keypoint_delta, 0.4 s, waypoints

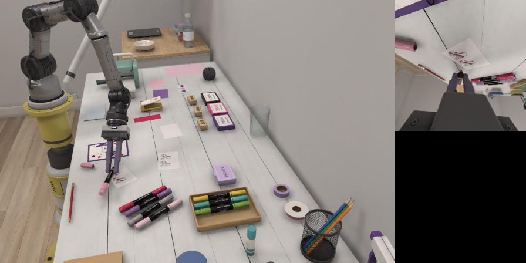R -282 660 895, -6 70 -72, 100 -1 -9, 14. Camera 702, -1 51 86, 100 3 0

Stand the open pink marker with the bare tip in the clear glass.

R545393539574505501544490502
